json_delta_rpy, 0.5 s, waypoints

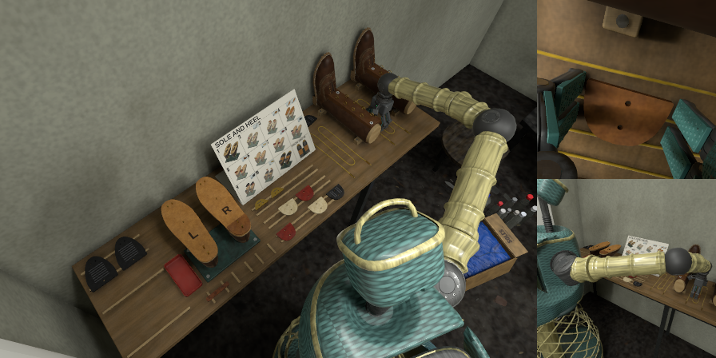R 838 -554 14, 0 0 -100, 95 31 0, 85. Base. Camera -57 279 1299, 51 -17 -84, -35 -94 -3

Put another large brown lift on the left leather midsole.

{"arm": {"position": {"x": -0.5, "y": -0.3, "z": -1.1}, "rotation": {"roll": -0.2, "pitch": -0.5, "yaw": 0.0}, "grip": 0.65}, "base": {"forward": 0.1, "left": 0.0, "turn_left": 0.0}}
